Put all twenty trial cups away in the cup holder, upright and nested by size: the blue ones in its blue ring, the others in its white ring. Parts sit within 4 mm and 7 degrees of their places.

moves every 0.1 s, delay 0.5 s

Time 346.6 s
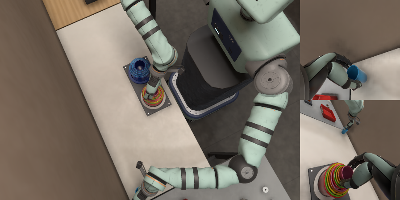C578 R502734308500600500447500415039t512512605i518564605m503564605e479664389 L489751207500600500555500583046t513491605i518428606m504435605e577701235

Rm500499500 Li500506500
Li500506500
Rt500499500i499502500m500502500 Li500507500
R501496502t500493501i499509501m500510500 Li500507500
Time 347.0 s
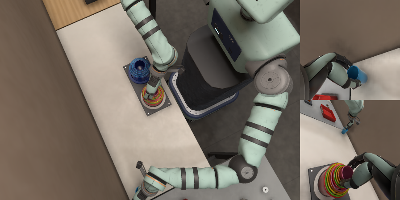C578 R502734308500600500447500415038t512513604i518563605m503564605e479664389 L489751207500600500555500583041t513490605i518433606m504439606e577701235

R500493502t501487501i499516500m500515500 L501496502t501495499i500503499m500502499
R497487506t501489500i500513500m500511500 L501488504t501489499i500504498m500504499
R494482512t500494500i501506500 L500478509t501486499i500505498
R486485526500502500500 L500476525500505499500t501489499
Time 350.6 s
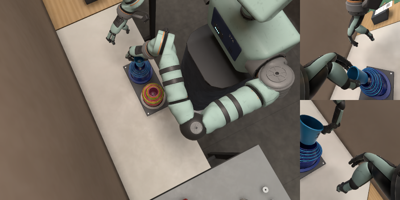C578 R466727367500600500421500439065t512500605i518578605m503578605e492660453 L487719340500600500599500486035t512489604i517441605m503441605e536690268

hold
hold
L501500500498500500500t500493499i500504499m500502499
L500504501497500501500t500499500i500501500m500501500
L500515501498500501500t500501500i500499500m500499500
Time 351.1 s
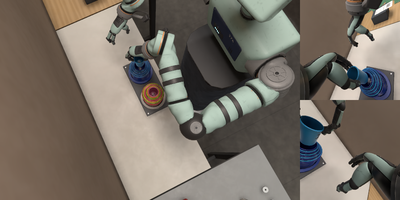C578 R466727367500600500421500439065t512500605i518578605m503578605e492660453 L486719340500600500599500486035t512489604i517441605m503441605e536690268

L501526500499500500500t500501500i500498500m500498500
L501526499t500501500
L501521500
L502514500
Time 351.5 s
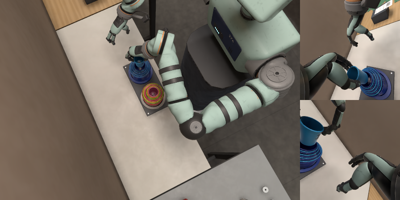C578 R466727367500600500421500439065t512500605i518578605m503578605e492660453 L486720340500600498599500486036t512490604i518441605m503441605e536690268

L502508500
L501503500
hold
hold
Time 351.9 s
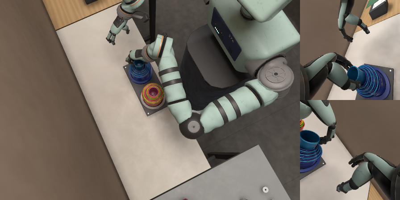C578 R466727367500600500421500439065t512500605i518578605m503578605e492660452 L486730340500600497599500486040t512491604i518439605m503439605e536696269

hold
hold
L502498499
L502498498
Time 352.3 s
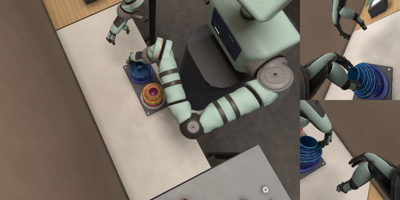C578 R466727367500600500421500439065t512500605i518578605m503578605e492660453 L486734340499600497599500486040t512492604i518439605m503439605e537699269

L502499498
hold
hold
L502496499t500502500i500498500m500498500
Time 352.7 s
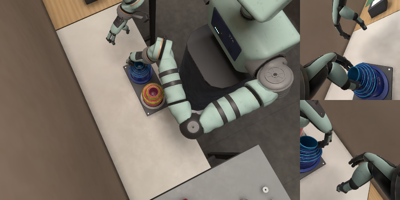C578 R466727367500600500421500439065t512500605i518578605m503578605e492660453 L486734340499600497599500486040t512492604i518439605m503439605e537699269

L502492499t500506500i500489500m500489500
L504485495t501511500i500484500m500484500
L507480488t501511500i500484500m500484500
L513483474t501506500
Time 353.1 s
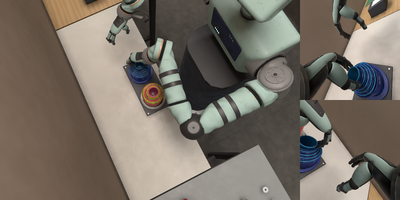C578 R466727367500600500421500439065t512500605i518578605m503578605e492660453 L486734340499600497599500486040t512492604i518439605m503439605e537699269

L519488460t500501500
L522491453t500498500e531500461
L523492452e535501463
L522492453e539499464
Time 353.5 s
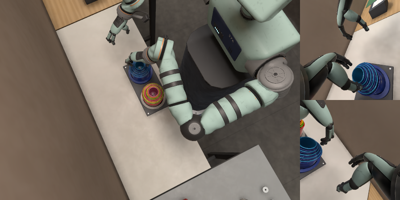C578 R466727367500600500421500439065t512500605i518578605m503578605e492660453 L487730338499600497599500486060t512499604i518426606m503427605e537697268

L523492453e543497466
L523493452e546497469
L522493452
L522492452
